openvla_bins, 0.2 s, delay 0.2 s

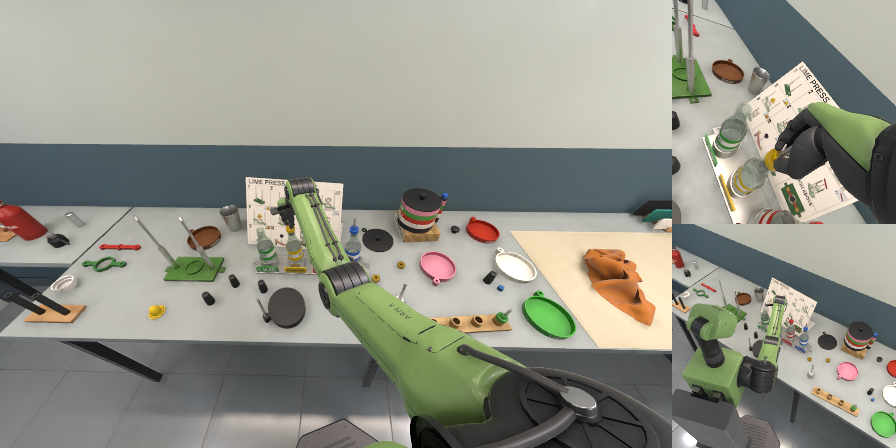R -163 -1 789, 0 73 69, -54 -58 61, 10, tips 15 34 124, 24 59 125, 6 60 125, -10 41 62. Base. Camera 783, 0 -73 -69

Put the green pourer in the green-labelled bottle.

129 115 114 128 127 127 108 128 117 128 128 139 128 128 139 128 128 128 130 128 128 128
